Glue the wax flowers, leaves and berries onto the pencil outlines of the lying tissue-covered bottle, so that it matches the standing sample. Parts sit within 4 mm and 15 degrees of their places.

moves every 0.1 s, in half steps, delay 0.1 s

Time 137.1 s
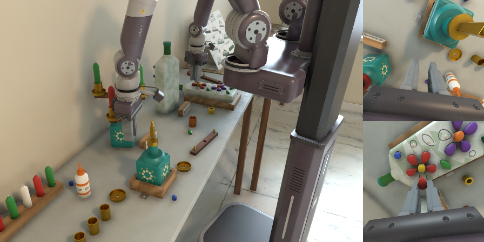C529 R519638596500600500577500436017e543516585 L461630455500600501474501403022e493510464

L395506461498530500500
L395520477498530500500
L400538497500530502500
L406552513500532502500
L427562524498532502500
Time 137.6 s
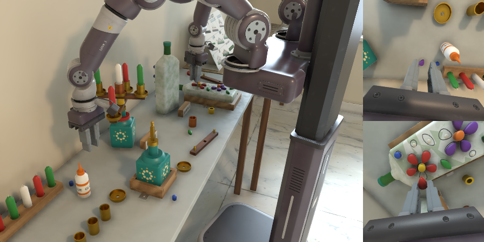C529 R519638596500600500577500436017e543516585 L434637450501600501447501415022e480529462

L449564531498530504500
L471554531500524504500
L487542524500518502500
L496524514500510502500
hold
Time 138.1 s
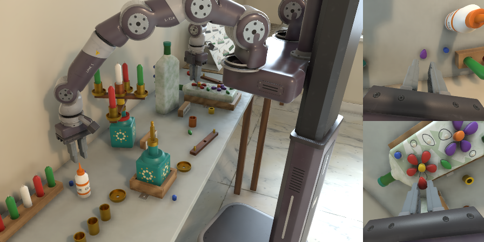C529 R519638596500600500577500436017e543516585 L426651456501600500431501427022e475545466

L500498502
hold
R502502500 L502502502500500502505
R502518500 L500522502498496500500
R502534498500502500500 L500544502498494500500
R500536498 L500548502500494500500
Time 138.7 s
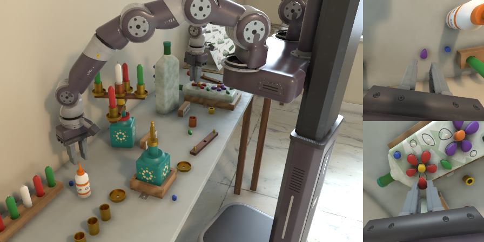C529 R519641596500600500577500436017e541520585 L425654456500600500432500426027e474550466

R502530500 L502540500
R504520500 L504526500
R504512500 L504514500500500502500
R502506500 L502504502
hold
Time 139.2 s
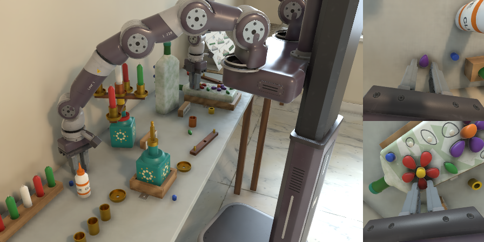C529 R519648595500600500576500435017e540524586 L425663456500600500434500425027e474557466

L502498500
hold
R502500500500500500510 L502498500500500500486
R504500500500500500505
hold
hold
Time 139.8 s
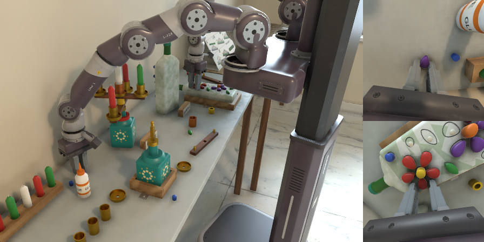C529 R519648595500600500576500435022e540525586 L425663456500600500434500425017e474557466

R502494500 L502492500
R502478500 L502476500500500500494
R502460502 L508458498
R502458502500502502500 L532448485
R504464502500504500500 L555442472500502500500
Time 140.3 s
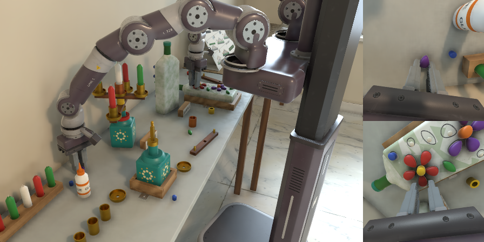C529 R518643595500600500576500435022e542519585 L426658456500600500434500425017e475548465

R506464506500506500500 L577436470
R506462510500508500500 L591430475500504498500
R509456518500508500500 L596432489
R513452526500510500500 L592438505500502498500
R515452536500512500500 L589446521500504498500
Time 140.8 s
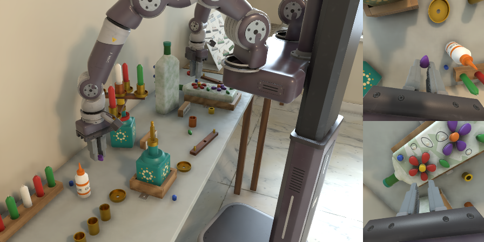C529 R520632598500600500572500430022e547510586 L447640450499600500432499427017e486522462

R521456545500514500500 L587452536
R526462555500514500500 L583460550500504498500
R526468561500516500500 L582464562
R528476565500516500500 L582470574500504498500
R528482565500514500500 L580474584502504498500
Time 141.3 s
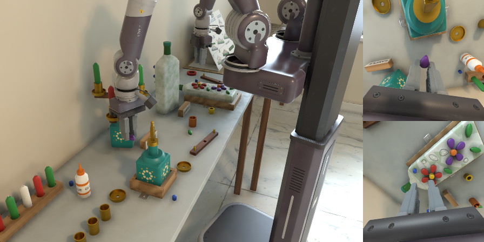C529 R525622612499600500561500421022e556504593 L469629463499600499430498429017e498506471

R528488565500514498500 L579480592502504498500
R530490565500516498500 L575484596
R528494565502516500500 L567488594502504498500
R528496561502514500500 L563494592
R526496555502514500500 L559498594502504498500
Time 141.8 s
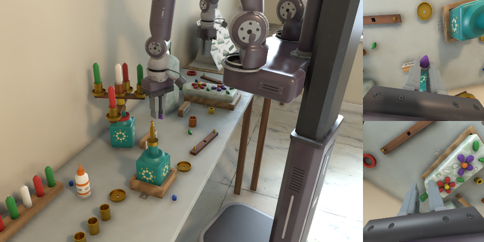C529 R533619630500600499549500413022e562505602 L488624488499600499427499431017e507499488

R523496551502514500500 L557500598
R519498543500514500500 L559502604504504500500
R517498538500512500500 L559506610504504500500
R515500532502510500500 L559510614502504498500
R511498526502508500500 L559510616502504498500
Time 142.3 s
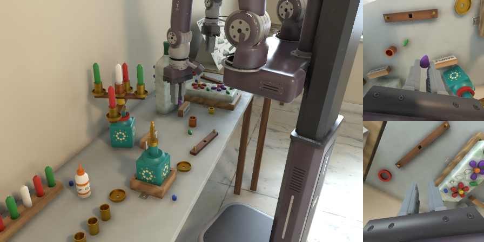C529 R537619642500600499539499408022e565508607 L502625512499600499426499433017e515499504

R506498514 L559512616502504498500
R504498502500502500500 L557516614502504498500
R502498498 L555518616504504498500
L555518616504504498500
L555518616504504498500
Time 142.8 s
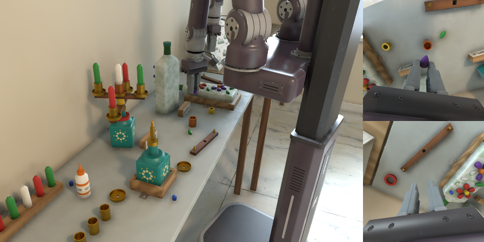C529 R539619646500600500535500406022e566508609 L516629544499600498423498436017e527505525

L553520617502504498500
L551520615502504498500
L551520615502504498500
L551520615504504498500
L549518613504504500500
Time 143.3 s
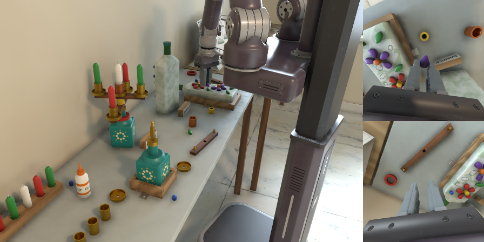C529 R539619646500600500535500406022e566508609 L531635578500600498421499439017e539520544

L543514601502504500500
L537512587502504498500
L528508569
L519504551504502500500
L511502528
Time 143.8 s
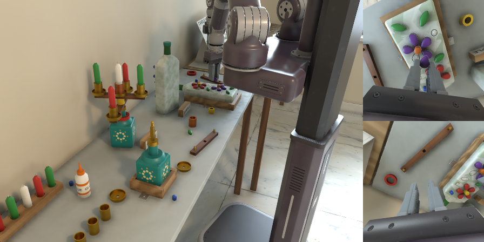C529 R539619646500600500535500406022e566508609 L540639602500600499419499441017e544533553

L506500508
L502498500
hold
hold
hold
R500498496
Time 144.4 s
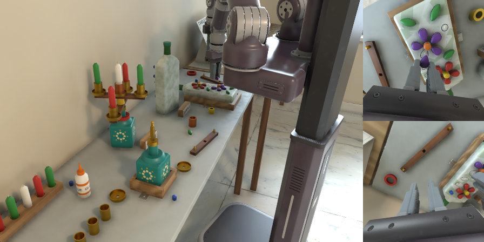C529 R539619646500600500535500406022e566508609 L541639605500600500419500442017e545534554

L498498496
R500496496
hold
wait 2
L502518498500502500500
R500498496 L502536498
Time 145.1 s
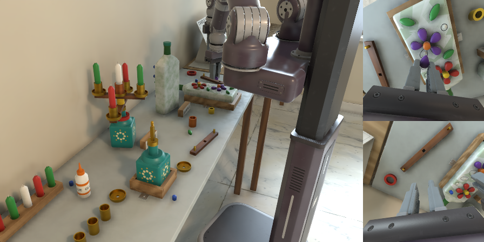C529 R539619646500600500535500406022e566508609 L540639605500600500419500442017e544535554

L502538498
L500528498
L500520496
L500512496
L502504498
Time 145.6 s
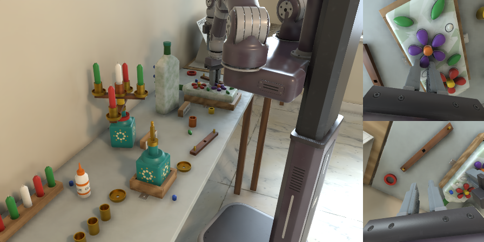C529 R539619646500600500535500406022e566508609 L541648605500600500418500442017e544542555

hold
hold
hold
L500500498500500500510
L500500498500500500507
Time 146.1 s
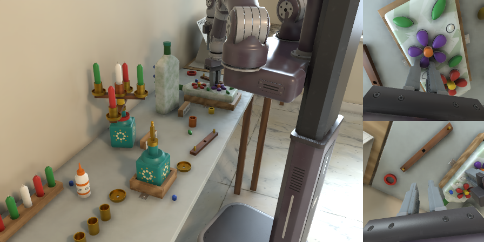C529 R539619646500600500535500406022e566508609 L541649605500600500418500442027e544542555

hold
L500498496
R500498492500498500500 L500486496
R497498480500492500500 L500468498
R493498466500486500500 L496458488500502500500
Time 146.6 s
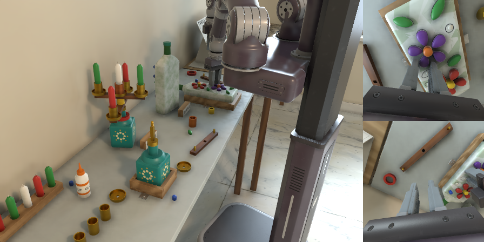C529 R538619644500600500538500407022e565508608 L541646605500600500418500442024e544539555

R491496456502482500500 L487464466500504500500
R488496446502478500500 L481472451500506500500
R486498434500476500500 L478476441500508500500
R486498428500478500500 L472476431500512500500
R486498428500478500500 L468476417500514500500
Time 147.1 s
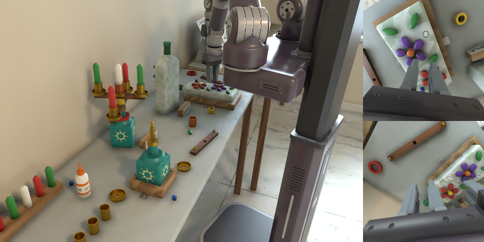C529 R535619629500600500555500417022e562503600 L535638592500600501414500449024e541525548

R484498428498478500500 L463478403502516502500
R484498428498478500500 L461480391502518502500
R486498428500478500500 L459482385500518502500e470454445
R486498430500478500500 L457486383498518502500e468462443
R486500428498478500500 L455486383500520502500e466468441
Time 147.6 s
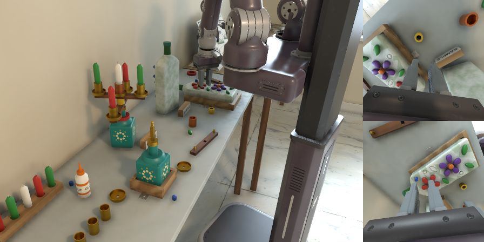C529 R531619610500600500572500430022e558500590 L525633563499600503407501463024e534512534

R486502428498478500500 L453486385500520504500
R486502428500478500500 L453488385498518504500
R486502430500478500500 L453486385498518504500
R486504430498478500500 L449484385498520504500
R486504430498478502500 L449484385498520504500
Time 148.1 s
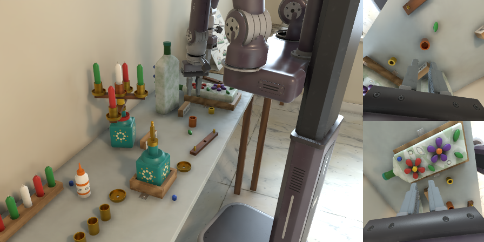C529 R527620591501600500585500447022e554499579 L512629532497600504402498481024e523503518

R486506430500478502500 L445482390498518504500
R486508430500478500500 L443480392496518504500
R486508430498478500500 L439476392494520506500
R486510430498478500500 L437472392494520506500
R488512432498478500500 L433472394492518506500
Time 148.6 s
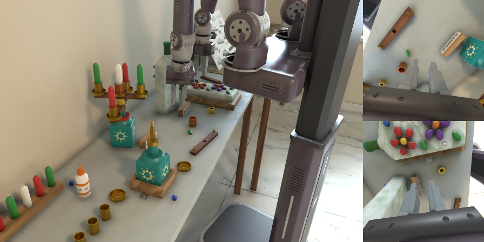C529 R523622572500600500594500466022e549500567 L498624503495600504400495499024e511498496

R486516432498478500500 L431472396492518504500
R486516436500478502500 L433470404492518504500
R488516442500480502500 L436472414492516504500
R491516450498482500500 L440472424492514504500
R493512464498488500500 L452478445494510502500
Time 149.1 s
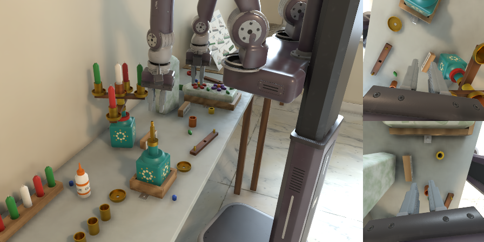C529 R519627556500600501599500485022e545505556 L481618479493600501401492515024e499492479

R497508476498492500500 L465482465496506502500
R497506482498494502500 L473486471496506502500
R499506482500494502500 L477488473496506500500
R499506482500494500500 L477488475498506500500e502498484
R497508482500492500500 L473486475
